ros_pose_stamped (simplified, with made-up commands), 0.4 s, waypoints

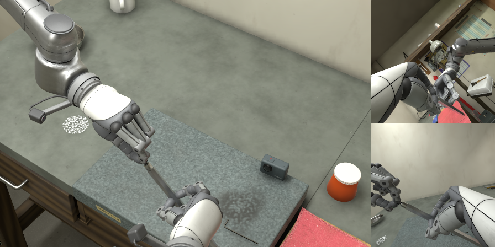R 663 -117 285, -26 76 -59, 86 46 21, 0, tips 18 41 123, 19 62 124, 7 49 67, -11 46 60. L 618 -74 350, 51 -46 -73, -36 66 -66, 0, tips 18 -42 122, 19 -57 124, 7 -48 68, -11 -46 61. Camera 565 -689 1092, 14 67 -73, 98 -18 2
right_pose: {position: {x: 0.6634, y: -0.1173, z: 0.2851}, orientation: {x: -0.418, y: -0.788, z: -0.309, w: 0.330}}
right_gripper: {position: 0.0000}
right_thumb: {thumb_x: 0.0180, thumb_y: 0.0407, thumb_z: 0.1228}
right_index: {index_x: 0.0193, index_y: 0.0622, index_z: 0.1243}
right_middle: {middle_x: 0.0072, middle_y: 0.0485, middle_z: 0.0674}
right_ring: {ring_x: -0.0107, ring_y: 0.0463, ring_z: 0.0605}
left_pose: {position: {x: 0.6175, y: -0.0745, z: 0.3500}, orientation: {x: -0.268, y: 0.890, z: -0.315, w: 0.192}}
left_gripper: {position: 0.0000}
left_thumb: {thumb_x: 0.0182, thumb_y: -0.0418, thumb_z: 0.1222}
left_index: {index_x: 0.0194, index_y: -0.0572, index_z: 0.1237}
left_middle: {middle_x: 0.0070, middle_y: -0.0483, middle_z: 0.0683}
left_ring: {ring_x: -0.0110, ring_y: -0.0463, ring_z: 0.0606}

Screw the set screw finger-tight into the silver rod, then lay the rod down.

right_pose: {position: {x: 0.6624, y: -0.1183, z: 0.2862}, orientation: {x: -0.418, y: -0.788, z: -0.310, w: 0.329}}
right_thumb: {thumb_x: 0.0170, thumb_y: 0.0707, thumb_z: 0.1048}
right_index: {index_x: 0.0242, index_y: 0.0360, index_z: 0.1071}
right_middle: {middle_x: 0.0072, middle_y: 0.0485, middle_z: 0.0673}
right_ring: {ring_x: -0.0108, ring_y: 0.0463, ring_z: 0.0604}
left_pose: {position: {x: 0.6183, y: -0.0762, z: 0.3505}, orientation: {x: -0.065, y: 0.927, z: -0.267, w: 0.256}}
left_thumb: {thumb_x: 0.0172, thumb_y: -0.0498, thumb_z: 0.1193}
left_index: {index_x: 0.0205, index_y: -0.0509, index_z: 0.1204}
left_middle: {middle_x: 0.0070, middle_y: -0.0478, middle_z: 0.0687}
left_ring: {ring_x: -0.0109, ring_y: -0.0457, ring_z: 0.0609}
